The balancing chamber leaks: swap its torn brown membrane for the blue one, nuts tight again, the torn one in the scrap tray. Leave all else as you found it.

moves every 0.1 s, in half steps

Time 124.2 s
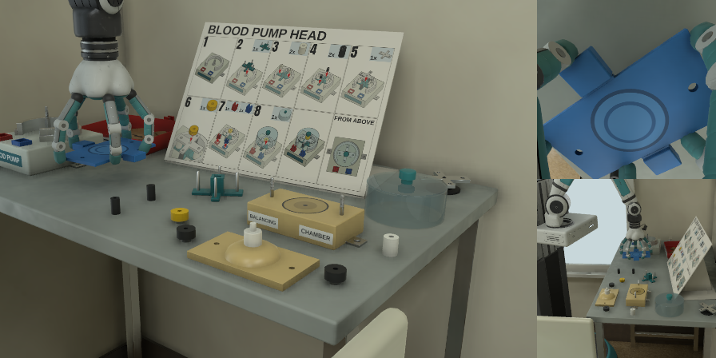C517 R432564502500600500589500454114t500427647i582473647m535551646r465550646l422475646e409415455

R539456477500474500500m495487499r506486499l520505503
R547466471500470500500
R558476466500468500500
R566486462500466500500
R571494458501464498500i480506504m495486499r505486499l520505503
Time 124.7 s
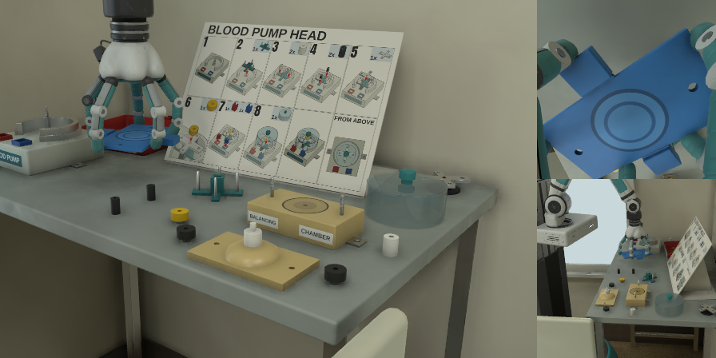C517 R447557494499600501598501483114t500427647i583473647m536550646r465549646l422474646e412411446

R573498457501462498500
R576498457499462497500
R574498455499462497500
R574498455499462497500
R574498455501460498500i480505504m496486499r504486499
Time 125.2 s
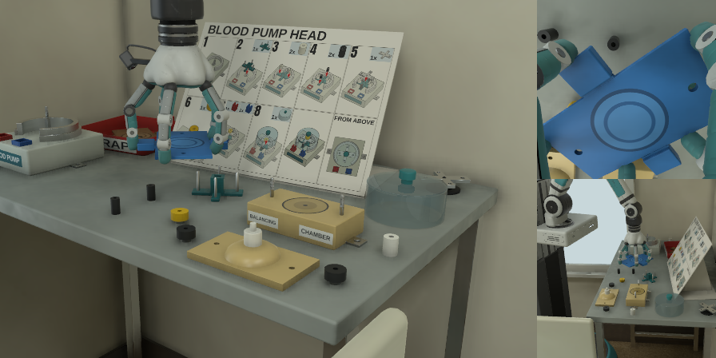C517 R468557482500600501598500519114t500427647i582473646m536550646r465549646l422474646e420412442

R574498455501460498500
R576498457499462497500
R573498457499462497500
R572498456499462497500
R574498455499462497500
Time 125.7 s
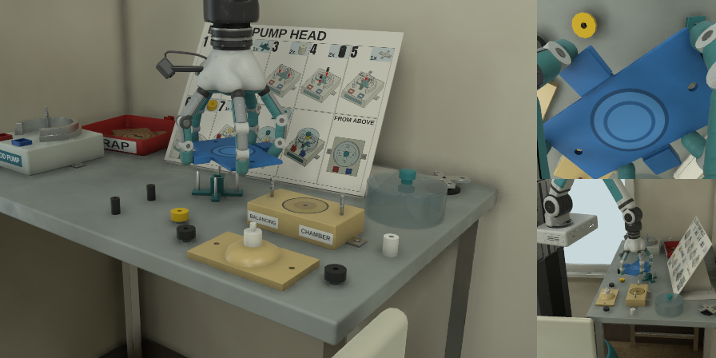C517 R488557470500600502585499553114t500427647i582472646m536550646r465549646l422474646e430416438

R574498455499462497500t500512500m497487499l520504503
R572500459499462497500
R570502459499464497500
R566506462498470499500
R561512466498476499500t500513501i480506505r503486499
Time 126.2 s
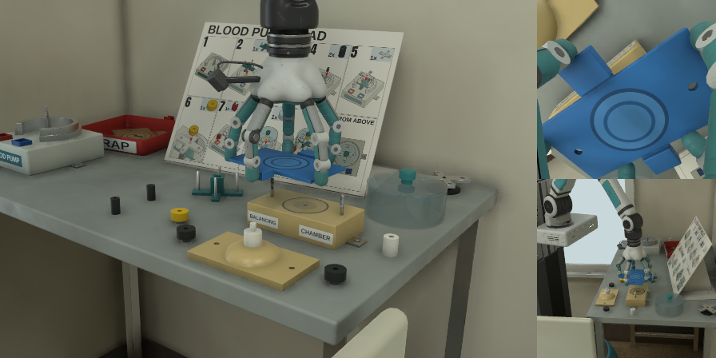C517 R508558460501600502563498578114t500426647i583472646m536550646r465549646l422474646e440421434

R544522474499486497500
R526526481501494498500
R511518490
hold
Ri479507505m498487500r502486499
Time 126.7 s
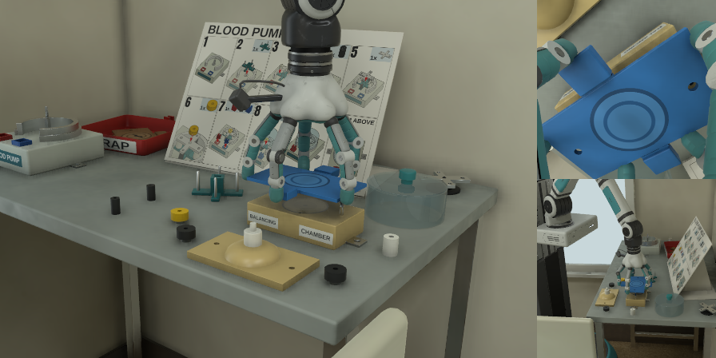C517 R513563456501600502559498581114t500426647i583472646m536550646r464549646l422473646e446426433

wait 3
R499498502
hold
Ri480506504m499487499r502487499
hold
hold
R498500499
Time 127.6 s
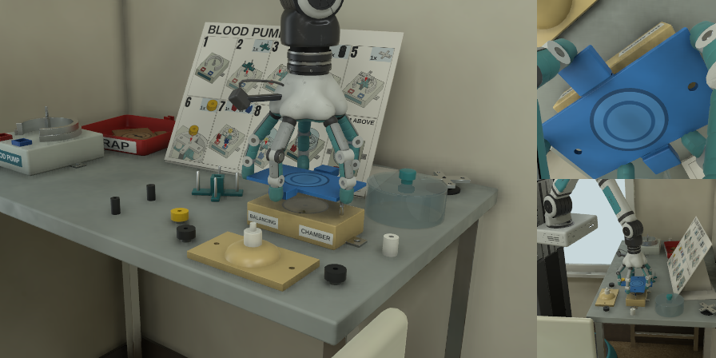C517 R513563457501600502559497581114t500426647i582472646m537550647r464549646l422473646e446426433

R498504499
R500508500
R500508500
R498508499
R498510499t500513501i479505505
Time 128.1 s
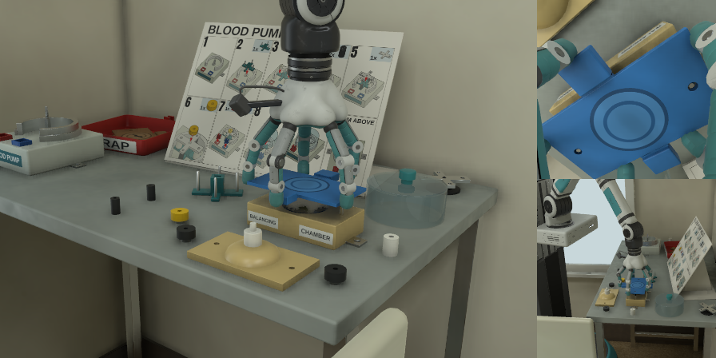C517 R514565457501600502559497581114t500426647i582472646m537550647r464549646l422473646e447427434

R498510499
R499508497
R499508497
R498508499
R498506499
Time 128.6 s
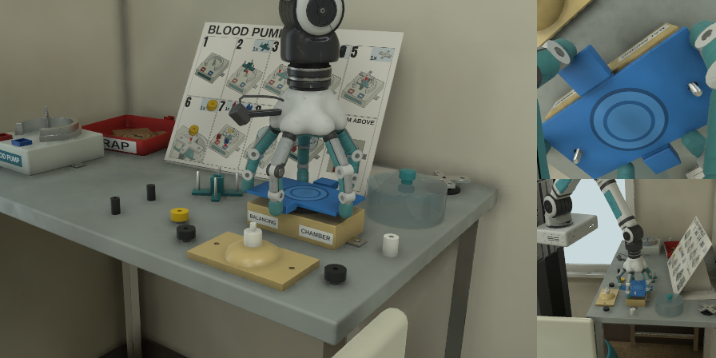C517 R513568457501600502559497581114t500426647i583472646m537549647r464548646l422473646e449428434

R498506499
R498506499
R498506499
R498508499
R499508497m499488499r501487499l521504503
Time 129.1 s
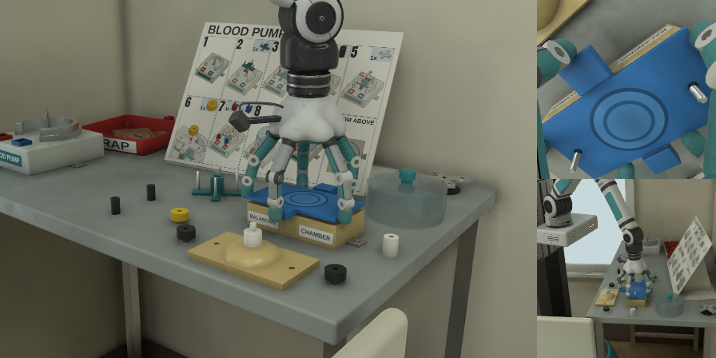C517 R513571457501600502559498581114t500426647i582472646m537549647r464548646l422473646e450430435

R499506497
hold
hold
R498500499500498500500t500510501i484504504m498492500r502492500l515502503
Rt500503501i495501502m500497500r500497500l505501502
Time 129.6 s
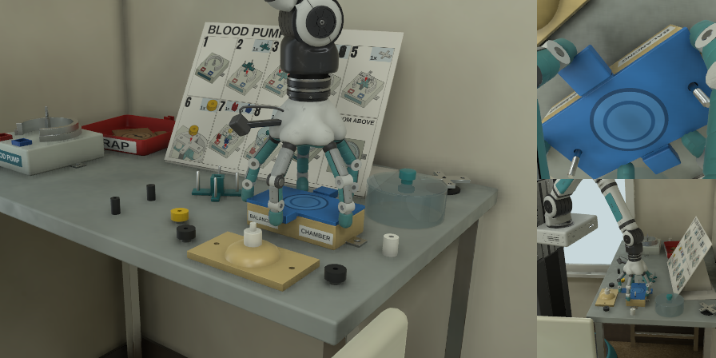C517 R513571457501600502558498581115t500426647i583472646m536550647r464549647l422473646e451430435

Rt500499500i501500500m501500500r500501500l499500500
Rm501500500
Rt500499500m501500500r499501500
Ri501500500m501500500l499500500
Rt500497500i503499500m503502500r497502500l498499500
Rt500495500i506498497m506508500r494507500l494498500
Rt500492500i508498496m511514500r491512500l492498499
Rt500491500i509498494m512516500r489516500l491498497
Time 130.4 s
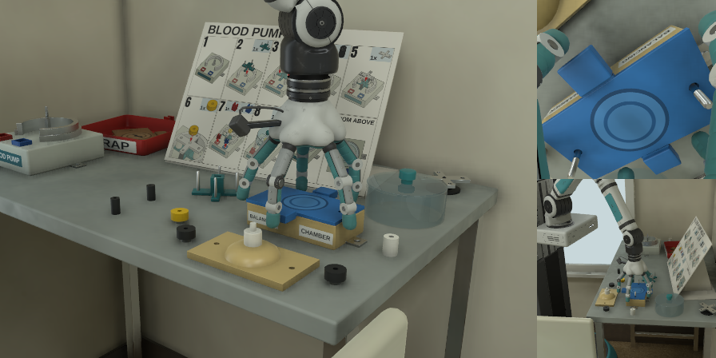C517 R513572457501600502558498581139t500417647i591470643m545561647r456559647l412470645e451430435

Rt500490499i510497493m511515499r488517499l491498495
Rt500491498i510497492m508512497r490514497l490498493
Ri506498495l494499496
R498488499i502500498
R498476499t500504502i499501501m499500501r503496502l501500501
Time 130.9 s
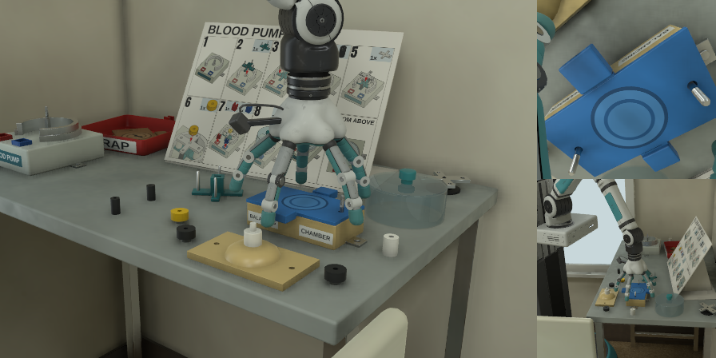C517 R513571457501600502558498581158t500406645i601467636m555575645r445575644l403469640e450430435

R498464499t500510502i496502504m497496502r506493502l505502503
R498458499t500511502i493502506m495493502r506493502l508503506
R498456496499502497500t500506500i490503507m494491501r505493501l510503506
R494458494501502496500t500501500i489503507m494491500r505493500l511504504
R490458489503500492500t500498500i489504506m494491500r506492500l512504502
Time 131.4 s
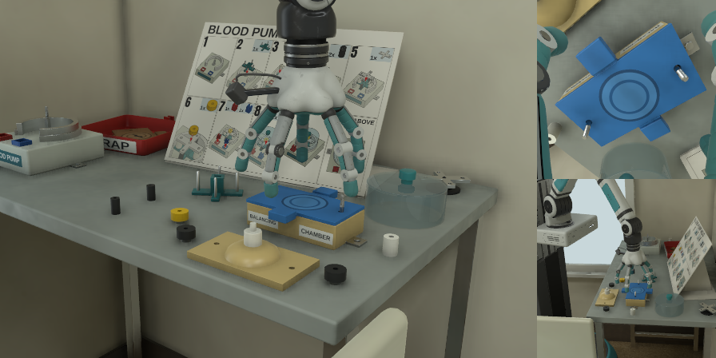C517 R513559456504600503559496581145t500417647i590471644m547564647r454563647l416473646e444424433

R488460482503500488500t500499500i489504504m494492500r506491500l511503501
R483466475504500486500t500502500i489504502m493491500r506491500l510503500
R478472469504500486500t500506500i490503500m493491500r507491500l509503500
R472480458502500489500t500509500i490503500m493491500r507491500l510503500
R466486449500502493500t500510500i491503500m493491500r507491500l510503500
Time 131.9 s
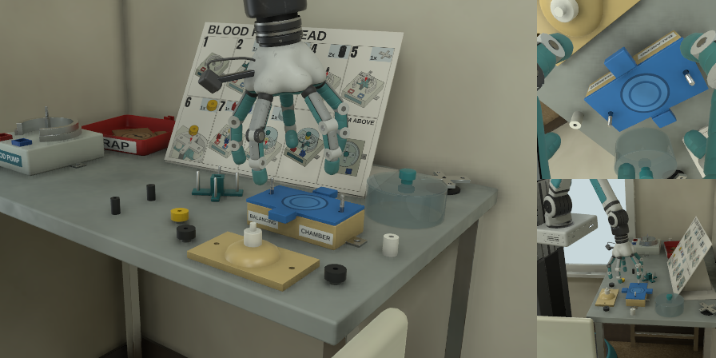C517 R508552449515599505558487580122t500422647i575476647m538552647r463551647l430477647e433415427

R463492443497502501500t500510500i490503500m493491500r507491500l511503500
R461496439495500508500t500509500i490503500m493491500r507491500l511504500
R463500443494500517500t500509500i490503500m493490500r507490500l511504500
R467504448494502520500t500509500i490503500m493490500r507490500l511504500
R474508456494500517500t500510500i489503500m493490500r507490500l511504500
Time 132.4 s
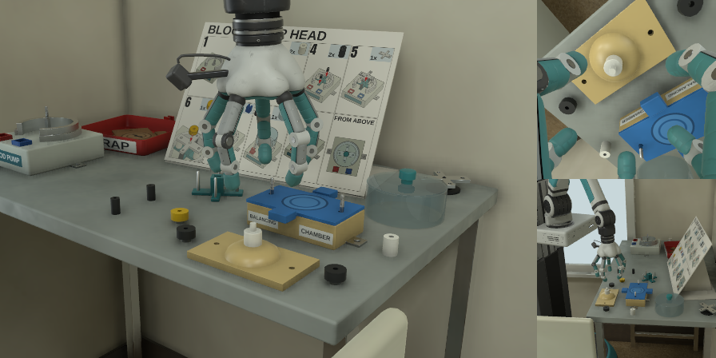C517 R497552433504600501560497580085t500438647i558481647m527537647r474536647l448483647e429412421

R476510463497500512500t500509500i489503500m493490500r507490500l511503500
R485514476t500509500i489504500m493490500r507490500l511503500
R490516489t500509500i489504500m493491500r507490500l511504500
R495512497t500510500i489504500m493491500r503495500l511504500
Rt500511500i489504500m497495500r503495500l511504500
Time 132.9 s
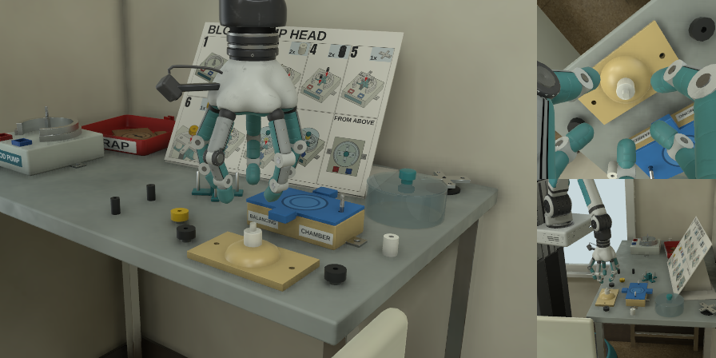C517 R494555429500600500560500580056t500452647i544486647m518525647r482524647l462488647e431413420

Rt500511500i489504500m497496500r503497500l512504500
Rt500511500i489504500l507502500
Rt500511500i489504500l506502500
Rt500511499i494502499l504501499
Rt500506499i494502499
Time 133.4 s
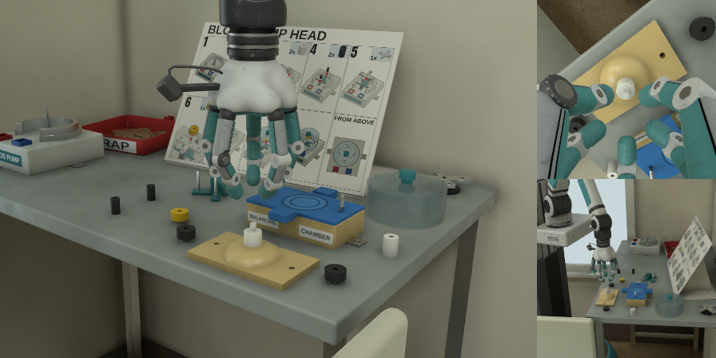C517 R495555429500600500560500580038t500471647i528491647m515521647r485521647l475492647e431413420

R501500498t500502499i497501499m499498499r501498499
R501518498t500507497i488503496m493491495r506490495l511504496
R499540497499498502500t500502500i499500500m500500499r500500499l501500500
R499556497t500504498i494502497m497495497r504495497l506502497
R500562500500498500500t500497502i503499502m504505502r497505502l495498502
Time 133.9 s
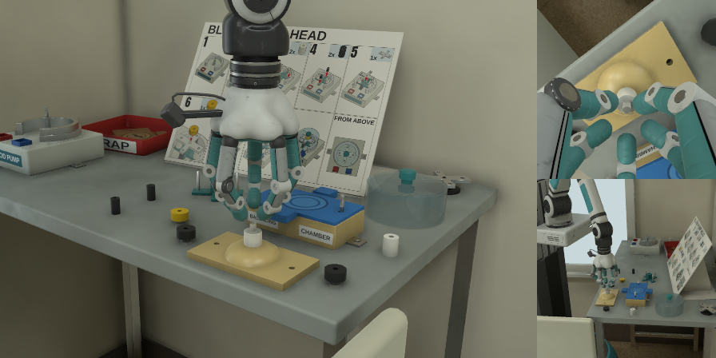C517 R495563428499600500559501581029t500475645i522493645m512517645r488517645l480493645e437417421

R498554499t500499501i500500501m501501501r499501501l499500501
R498538499t500506498i491503496m495493496r505493496l509503496
R498520499t500501500i500500501m500500501r500500501l500500501
Rt500503501i499500502m499499502r500499502l501500502
Ri505498503m503505503r496505503l495498503
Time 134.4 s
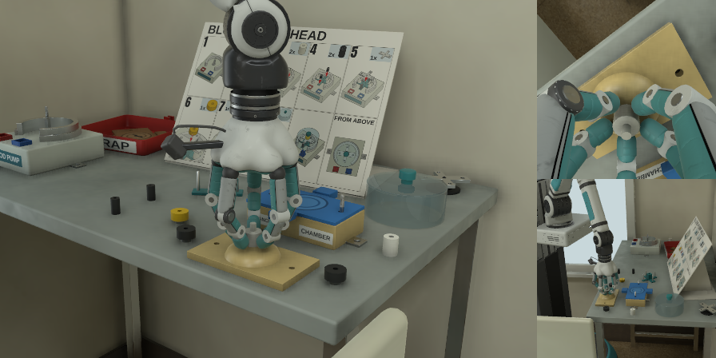C517 R495572429500600500559500581027t500477646i520493646m512517646r488517646l480494646e444422422

Rt500503501i503499501m502503501
Rt500505500
Rt500505500
Rt500505500
Rt500505497i491503496m495493496r505493496l509503496
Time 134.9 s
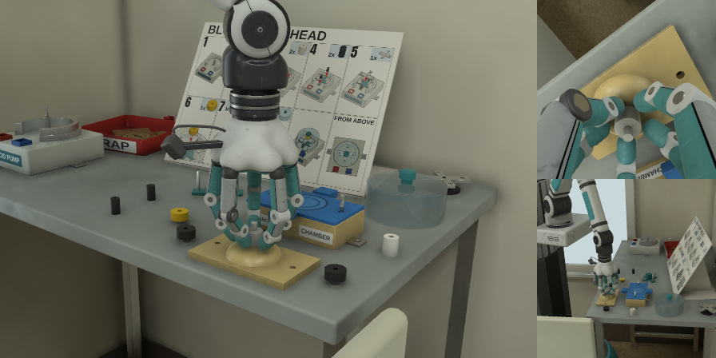C517 R495572429500600500559500581027t500483647i523493647m514519646r486519646l478493647e444422422

Rt500512492i480507489m488483489r512483489l520507489
Rt500518487i472509481m483476482r517476482l528509481
Ri478507485r515480484l522508484
Rt500511493i486505492m489486490r511487491l514505491
hold
hold
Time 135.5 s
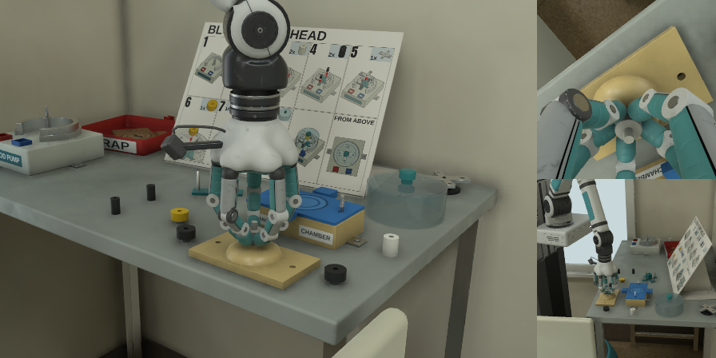C517 R495573429500600500559500581018t500486644i515495643m511515644r489514644l486495643e444422422

R498476499
R498454499
R499442502
R503438507t500512493i484505490m488484488r512486489l516506490
R508438513t500514491i481506488m486482486r514483487l518507488
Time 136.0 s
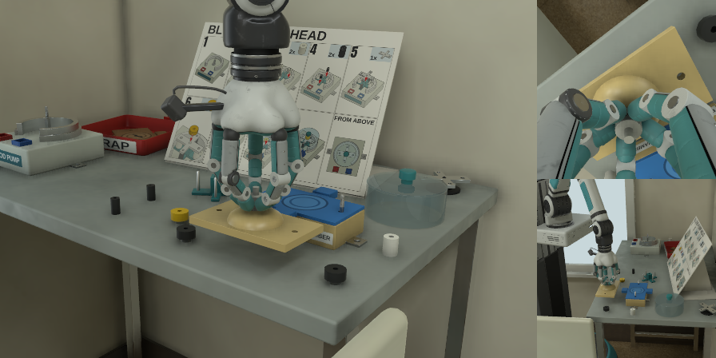C517 R496560430500600500559500581018t500486644i515495643m511515644r489514644l486495643e436416421

R515442521t500516489i479506485m484480483r515481484l521507485
R520452535t500517489i478507484m484479482r516480483l522508484
R529462547
R543476566
R550490581
